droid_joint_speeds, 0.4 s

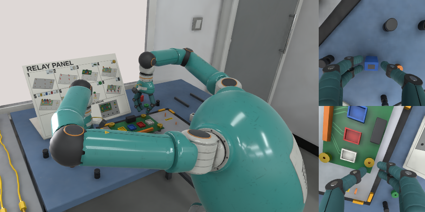R joints 118 67 -65 119 104 -96 90, 435 -132 66, 0 1 -100, 99 -17 0, 22, tips 0 -20 145, 12 19 146, -12 21 147. L joints 118 73 -77 106 101 -90 -14, 509 200 32, 0 0 -100, -28 96 0, 37, tips 0 27 145, 12 -26 147, -12 -26 147. Torso joints 350. Base. Camera -17 804 623, 33 -82 -46, -91 -41 8

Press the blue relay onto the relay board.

[-0.11, 0.40, 0.03, -0.34, -0.02, -0.09, -0.76, 0.71, 0.000, 0.000, 0.000, 0.000, 0.000, 0.000, 0.000, -0.004, 0.000, 0.00, 0.01, 0.00, 0.01, 0.00, 0.00, 0.00, 0.71, 0.000, 0.000, 0.000, 0.000, 0.000, 0.000, 0.000, 0.000, 0.000, 0.000, 0.000, 0.000, 0.000]
